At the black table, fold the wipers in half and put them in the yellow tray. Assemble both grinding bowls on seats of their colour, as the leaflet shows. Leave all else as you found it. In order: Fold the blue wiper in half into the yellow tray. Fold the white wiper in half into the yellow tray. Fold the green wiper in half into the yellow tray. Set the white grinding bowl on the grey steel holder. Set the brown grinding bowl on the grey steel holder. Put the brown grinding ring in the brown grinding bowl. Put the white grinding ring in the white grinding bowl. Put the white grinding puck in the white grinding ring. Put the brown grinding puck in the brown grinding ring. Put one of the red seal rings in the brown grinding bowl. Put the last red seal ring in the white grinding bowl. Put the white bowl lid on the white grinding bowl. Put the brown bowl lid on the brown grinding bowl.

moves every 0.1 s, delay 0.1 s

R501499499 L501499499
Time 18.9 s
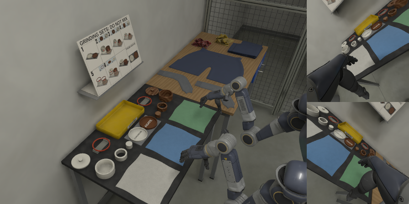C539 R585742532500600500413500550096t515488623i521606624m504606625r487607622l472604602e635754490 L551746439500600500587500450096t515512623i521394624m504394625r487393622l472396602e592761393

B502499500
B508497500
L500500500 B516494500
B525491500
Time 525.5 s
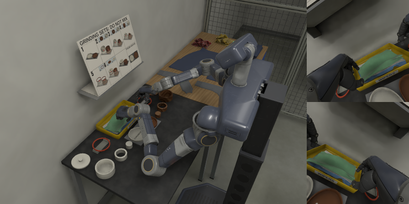C539 R480760572471596497416476548018t515524625i515570626m506543574r490540566l478539560e587712599 L458760532488596526584524451018t515476624i515431625m506456574r490460566l478461560e502745433

R502489499499500498500 L502490498499500498500
R501489499 L502489499
R501489499500500499500 L502489499499500499500
R502489499499500498500 L502489499499500498500
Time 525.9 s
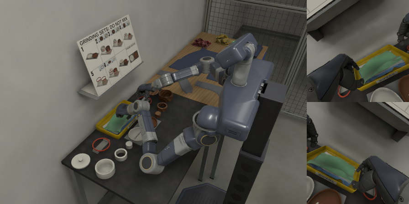C539 R481755572473596495415479548018t515524625i515570626m506543574r490540566l478539560e587709600 L459755532490596525585521451018t515476624i515431625m506456574r490460566l478461560e500742434

R502489499499500498500 L501489499499500498500
R501491499499500499500 L501491499
R500492499499500499500 L500492499500500499500
R500494500 L501494499
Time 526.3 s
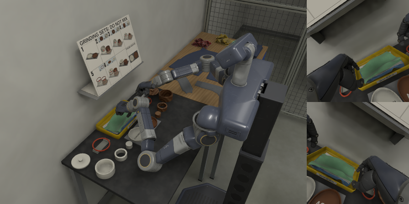C539 R481751571475597494415481549018t515524625i515570626m506543574r490540566l478539560e586706600 L459751532493597524585519451018t515476624i515431625m506456574r490460566l478461560e498739435

R501496500 L501497499499500499500
hold
hold
R501500499
hold
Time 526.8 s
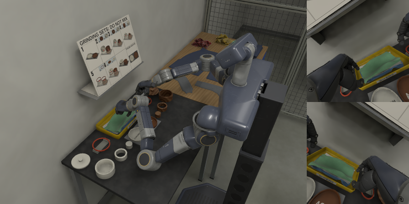C539 R481750572476597494415482549018t515524625i515570626m506543574r490540566l478539560e586705601 L459750532494597523585517451018t515476624i515431625m506456574r490460566l478461560e497738436

Lt500501501i500497500m500500501
Lt500515502i500482500m499497511r500501505l501500501
Lt500536498i500462495m498473535r498491529l501500515
Lt500550486i501451484m497436537r496455547l497479540
Lt498541483i503461482m499422519r496421534l490439538
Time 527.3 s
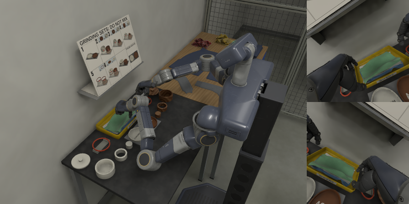C539 R481750572476597494415482549018t515524625i515570626m506543574r490540566l478539560e586705600 L459750532494597523585517451065t515502625i515401623m505442602r490457587l480462571e497738436

Lt499525484i503479487m500446499r498429510l490417505
Lt501510491i505491494m501477494r502455490l492439484
Lm500491496r502482491l499473481
Li502499500r501491495l501493492
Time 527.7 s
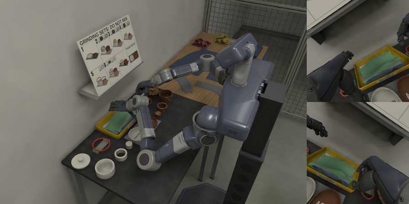C539 R481750572476597494415482549018t515524625i515570626m506543574r490540566l478539560e586705600 L459750532494597523585517451096t515536607i520371607m504374610r487375608l468379588e497738436

Rt500498500i500503500m500500501
Rt500485501i500517499m500503510r500500506l501500501
Rt500463497i500535495m498527535r498507527l501500515
Rt500450487i501546487m497565538r496544547l497520540
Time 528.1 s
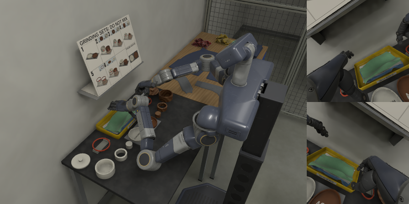C539 R481750572476597494415482549034t515515626i515581625m506545582r490540571l479539561e586705600 L459750532494597523585517451096t516536606i521370607m504370609r487369605l469375583e497738436

Rt498459483i503536485m497578519r499578534l492563537
Rt500476484i504520489m500554499r499578508l489582506
Ri505512492m501523493r498546491l493558486
Rt501496496m501510496r500518491l499524484
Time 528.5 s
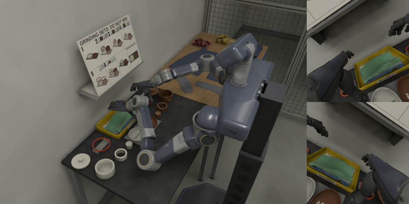C539 R481750572476597494415482549096t514466608i518625610m503623611r488620610l469611597e586705600 L459750532494597523585517451096t516536606i521370607m504370609r487369605l469375583e497738436

Rl501508491
R502499501t500506506i500491508m500493507r500491508l503494506 L500499497t499494506i500509507m500508507r500509507l502507508
R504499503500500499500t500512510i500488510m500488510l502494507 L499499494t499488510i500512510m500512510r500512510l503510511
R506499506t500511509i500488509m500488509r500489508l501495505e504495502 L498499490i500511508r500511508
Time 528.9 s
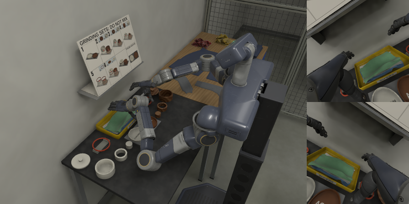C539 R482750572476597494415482549096t515467610i521625612m504625613r488625610l471618592e586705601 L458750531494597523585517451096t515533610i521375611m504374613r487374609l470379588e497738435

R508499509501500499500t500508505l501497503 L496499486499500500500t500493505i500505504r500505504e499499490
R510499510501500498500t500502501i500496501m500499499 L495499483t501500500i500501500m500501500e499498489
R510499511t500495496i500499501m500499500 L495499482498500500500t500495502i500506502m500503500
R511500512500500499500t500498498 L495500482t500502499i500501501m500501501
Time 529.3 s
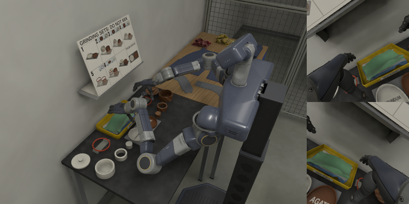C539 R485750577479598495414484549096t515476617i521615618m504617618r488617615l472613596e590703602 L456750525494597522585516451096t515524616i521383617m504382618r487382615l472385594e497738431

R511500513500500498500t500501500m500500501 L495500482498500499500t500499500i500498499m500499500
R511500513 L495500481t500493502i500503501m500503501
R511500513500501498500t500504503i500498501m500499501 L494500481499499500500t500501500i500499500m500499500
R511500512t501511505i500493503m500496502e509494502 L495500482498500500500t500502499m500499500
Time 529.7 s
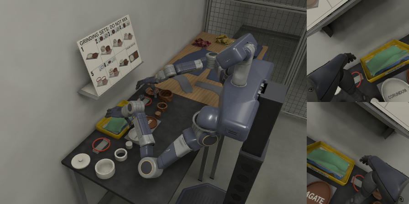C539 R490750582481598495414486549096t515476616i521616619m504617619r488617615l472613596e595703603 L454750517495598519586515450096t515519618i521386618m504384619r487382615l472385594e499739426

R511499512501500498500t502501501i500500499m501500500 L496500482498500499500
R511500512501500498500t500498499m500501499 L495500482
R511500512i500504498m500502499 L495501482499500500500
R511500512500500498500 L495501482498500500500e501497489
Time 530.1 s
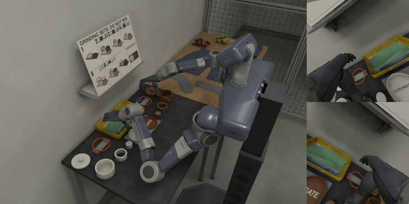C539 R494751588483599496414488549096t516479618i521615618m504616620r488617615l472613596e600700604 L451751509495598517586513451096t515523617i521383618m504382619r487382615l472385594e501740422

R511500512 L495500482
R511500513501501498500 L495500483498500499500
R511501512 L495501483498500499500
R511501512501500498500 L495500482
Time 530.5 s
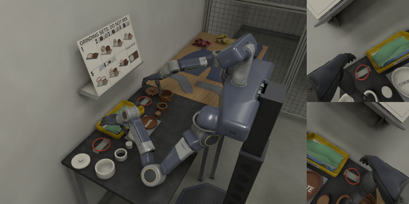C539 R499751594486599496414490550096t515478618i521616618m504616620r488617615l472613596e605700605 L449751501496599514586511450096t515523617i521383618m504382619r487382615l472385594e502740417

R510501511e509494501 L496501483499500500500
R511500512500500498500e507495500 L495501483498500500500
R511500512e508497500 L495501483498499499500
R511501512501500499500 L496501484498499499500
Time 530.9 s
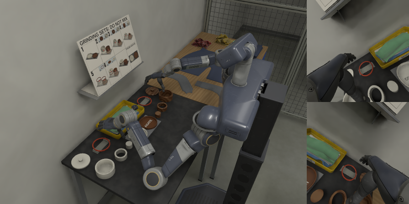C539 R503751599489599496413492549096t515478618i521616618m504616620r488617615l472613596e609698605 L446751494496599512586509450096t515523617i521383618m504382619r487382615l472385594e504740413

R511501512501500498500 L495501483498500500500
R511500511 L495501483498500500500
R511502512500500498500 L495502482
R512503513501500498500 L495503482498500499500
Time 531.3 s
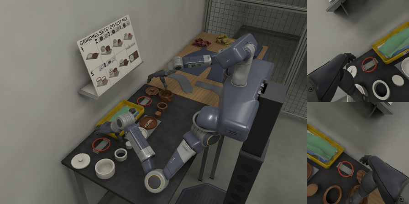C539 R508752605491600497413493549096t515478618i521616618m504616620r488617615l472613596e614698605 L444753487497600510587507450096t515523617i521383618m504382619r487382615l472385594e505740410

R513504514501501498500 L495504481e503497491
R514505514500500498500 L494505480498500500500
R514506515500500498500e508499499 L494506479497500500500
R514507514501500498500 L495508480
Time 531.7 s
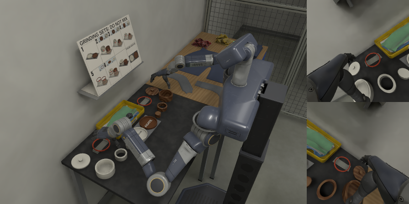C539 R513755612494600498413496549096t515478618i521616618m504616620r488617615l472613596e618698604 L441755478498600506587505450096t515523617i521383618m504382619r487382615l472385594e507740406

R514508515501500498500 L495509481498500499500
R513510514501500498500 L495509482498500499500
R513510513501500498500 L494509482498500500500
R512510512501500498500 L495511483498500500500
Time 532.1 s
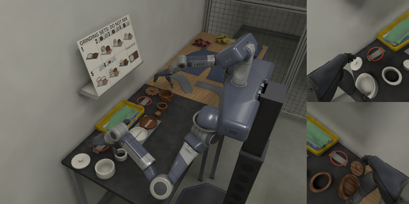C539 R519759618497600499413498549096t515478618i521616618m504616620r488617615l472613596e622699604 L439759470499600503586502450096t515523617i521383618m504382619r487382615l472385594e510740403

R510511510500500498500 L497511486498500500500
R509512508e500501500 L497512488
R507512506e500501500 L497512491499500500500
R505511504501500499500e501507499 L499512494
